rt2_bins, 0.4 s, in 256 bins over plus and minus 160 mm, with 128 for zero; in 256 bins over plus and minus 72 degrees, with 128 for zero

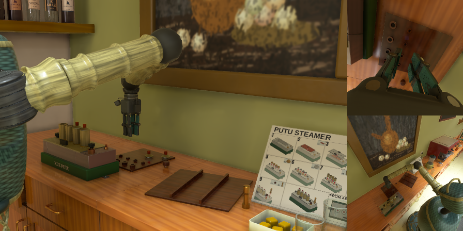R 766 132 140, -1 0 -100, 100 2 -1, 28. Base. Camera -324 -1175 536, 71 68 -19, 69 -72 1

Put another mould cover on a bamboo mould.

0 180 107 96 128 128 128 192 128 128 128
